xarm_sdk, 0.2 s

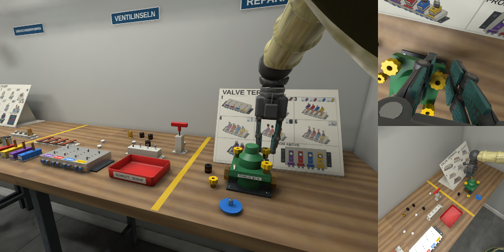R 893 -164 114, 0 0 -100, 16 -99 0, 26. Base. Camera 313 -227 321, 84 48 -26, 50 -87 -1
arm.set_servo_cartesian([892.9, -163.7, 114.3, -179.7, 0.1, 9.1])
arm.set_gripper_position(200)
base.move(0.0, 0.0, 0.0)

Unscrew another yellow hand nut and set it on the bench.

arm.set_servo_cartesian([892.9, -164.3, 114.8, -179.5, 0.1, 9.1])
arm.set_gripper_position(127)
